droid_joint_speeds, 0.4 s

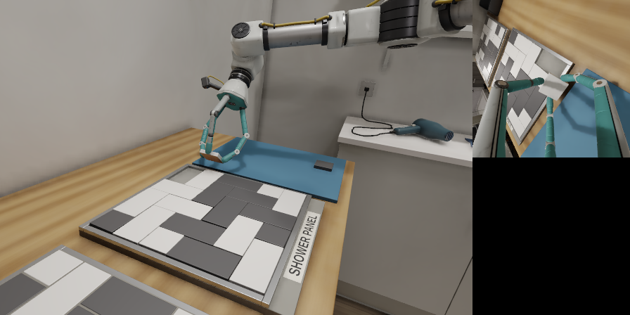R joints 76 52 -85 60 125 -75 92, 642 -345 59, 4 62 -78, -3 -78 -63, 45, tips 0 -24 198, 28 14 199, -29 13 199. Torso joints 464. Base. Camera 373 253 303, 30 -88 -36, -93 -35 8

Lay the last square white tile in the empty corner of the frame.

[0.21, 0.07, -0.25, 0.41, -0.50, 0.11, 0.46, 0.83, 0.000, 0.000, 0.000, 0.000, 0.000, 0.000, 0.000, 0.000, 0.000, 0.000, 0.000, 0.000, 0.000]
